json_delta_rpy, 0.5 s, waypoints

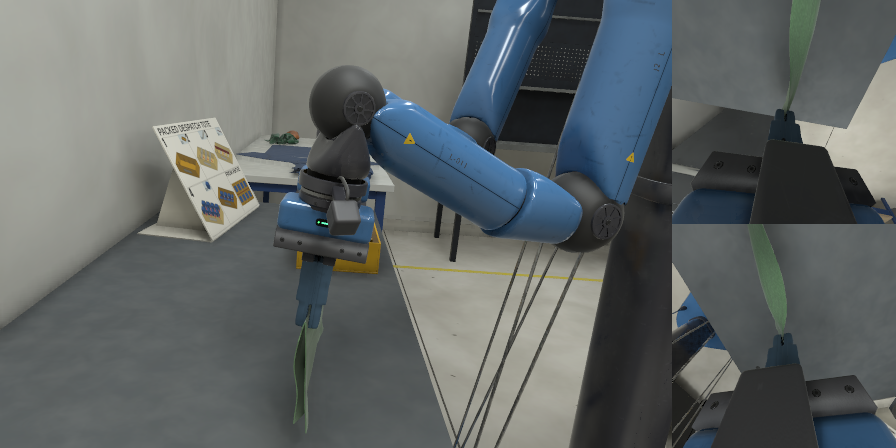R 440 133 954, 10 -1 -99, 99 -5 11, 2. L 448 320 952, 11 -1 -99, -99 5 -11, 2. Base. Camera 441 873 1193, -3 -97 -25, -100 1 7

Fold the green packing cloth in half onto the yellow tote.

{"right": {"position": {"x": 18.8, "y": -15.5, "z": 27.8}, "rotation": {"roll": -0.1, "pitch": -2.9, "yaw": 1.2}, "grip": 0.00}, "left": {"position": {"x": 15.4, "y": -14.8, "z": 29.0}, "rotation": {"roll": 0.0, "pitch": -2.5, "yaw": 1.0}, "grip": 0.00}, "base": {"forward": 0.0, "left": -0.1, "turn_left": 0.0}}
